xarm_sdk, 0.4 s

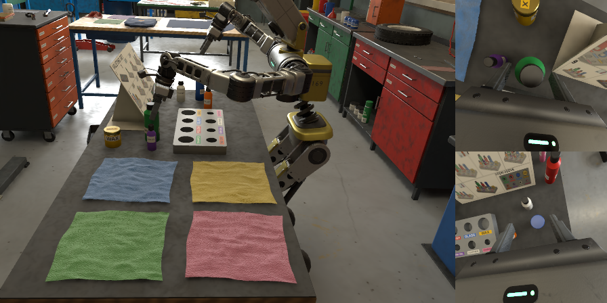R 409 -220 1070, 50 0 -87, 0 -100 0, 72. L 593 245 934, 34 3 -94, 10 -100 0, 78. Base. Camera 422 1596 1474, -8 -89 -46, -100 6 6
right.set_servo_cartesian([409.2, -220.3, 1069.8, 180.0, -29.9, 0.1])
right.set_gripper_position(556)
left.set_servo_cartesian([593.3, 244.8, 933.7, -180.0, -19.7, 5.7])
left.set_gripper_position(603)
base.move(0.0, 0.0, 0.0)

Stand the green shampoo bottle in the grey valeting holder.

left.set_servo_cartesian([601.8, 245.4, 909.7, -180.0, -19.8, 5.7])
base.move(-0.2, 0.0, 0.0)
